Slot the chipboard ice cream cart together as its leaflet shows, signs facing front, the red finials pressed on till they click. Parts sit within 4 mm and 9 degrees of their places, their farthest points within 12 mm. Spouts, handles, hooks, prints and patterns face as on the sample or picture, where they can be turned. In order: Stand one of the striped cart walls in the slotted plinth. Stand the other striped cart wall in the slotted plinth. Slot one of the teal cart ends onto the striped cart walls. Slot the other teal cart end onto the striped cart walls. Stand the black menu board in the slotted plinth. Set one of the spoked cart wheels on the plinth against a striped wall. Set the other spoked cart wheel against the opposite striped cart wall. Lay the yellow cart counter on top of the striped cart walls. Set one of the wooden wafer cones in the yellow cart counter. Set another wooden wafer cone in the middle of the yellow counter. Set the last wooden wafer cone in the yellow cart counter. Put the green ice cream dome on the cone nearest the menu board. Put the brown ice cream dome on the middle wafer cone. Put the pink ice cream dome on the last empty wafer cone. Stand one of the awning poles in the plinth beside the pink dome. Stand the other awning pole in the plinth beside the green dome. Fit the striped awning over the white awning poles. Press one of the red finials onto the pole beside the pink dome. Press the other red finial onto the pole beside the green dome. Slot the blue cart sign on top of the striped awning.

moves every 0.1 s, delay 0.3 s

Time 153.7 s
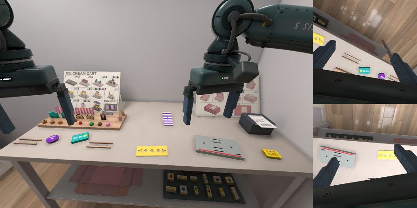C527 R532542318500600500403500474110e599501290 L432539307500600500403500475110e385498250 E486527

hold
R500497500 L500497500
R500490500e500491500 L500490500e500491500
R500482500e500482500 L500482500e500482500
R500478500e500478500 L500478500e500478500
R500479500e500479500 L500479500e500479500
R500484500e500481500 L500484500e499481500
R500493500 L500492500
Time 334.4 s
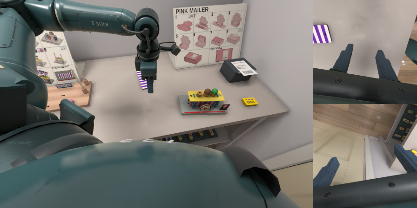C553 R608531254500600500432500574110e619506186 L488583340501600500500500400046e413522333 E531553

L447504500500500500500
L447505500
L446505501
L447504501
L446505501e481517453
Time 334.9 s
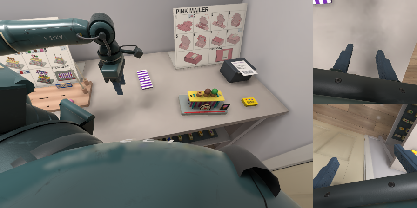C553 R608531254500600500432500574110e619506186 L459586340501600500500500400046e388530312 E531553

L447505501501500501500
L448505502
L446505501
L446506501e496508468
L449511501e498509473
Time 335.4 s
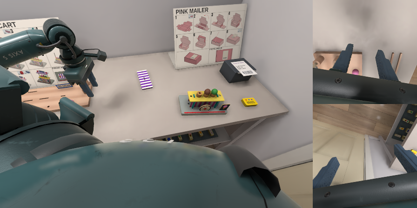C553 R608532254500600500432500574110e619506186 L429589340500600500500500400046e376539286 E531553

L455517501
L471524501
L487527500
L497518501
L500506500
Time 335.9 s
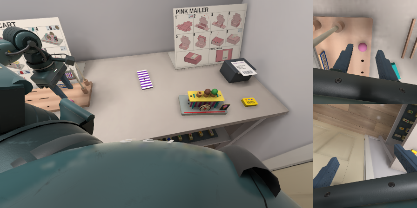C553 R608532254500600500432500574110e619506186 L400594340500600500500500400046e374543269 E531553

hold
hold
L500509501500500500489e500504499
L500518501
L501519501
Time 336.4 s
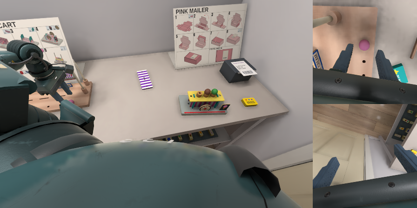C553 R608532254500600500432500574110e619506186 L397602340500600500500500400046e373543268 E531553

L501514500
L500508500
hold
hold
L500500500500500500483
